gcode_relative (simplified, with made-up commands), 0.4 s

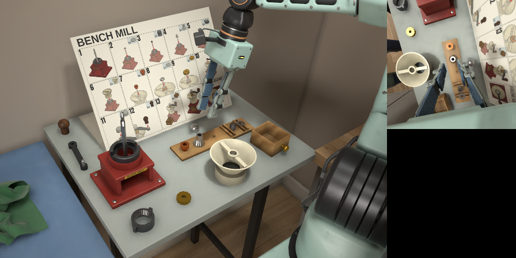R 504 -101 126, -1 29 -96, 100 2 0, 31. Base. Camera -117 405 679, 63 -47 -62, -57 -82 5

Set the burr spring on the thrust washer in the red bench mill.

G91 G1 X4.6 Y-78.1 Z-39.9 A5.8 B0.6 C-0.3 S31.2
